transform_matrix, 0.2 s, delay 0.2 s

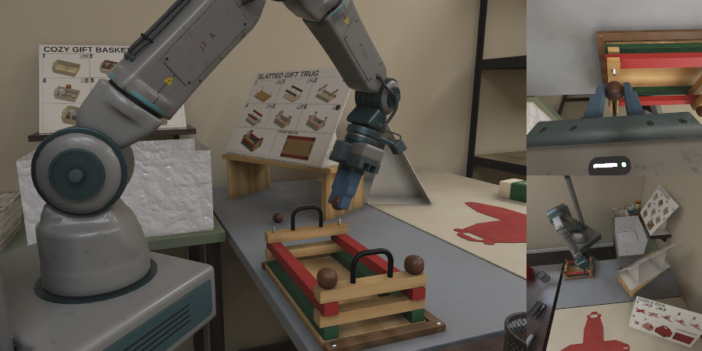R 462 -227 133, -28 24 -93, -64 -77 0, 27. Base. Camera -311 -479 350, 86 47 -20, 48 -88 -2
matrix: 0.711 -0.643 -0.284 0.462 -0.598 -0.766 0.236 -0.227 -0.369 0.002 -0.929 0.133; gripper: 0.027
base: 0.000 0.000 0.000

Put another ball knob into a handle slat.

matrix: 0.711 -0.644 -0.284 0.463 -0.599 -0.765 0.236 -0.229 -0.369 0.002 -0.929 0.115; gripper: 0.000
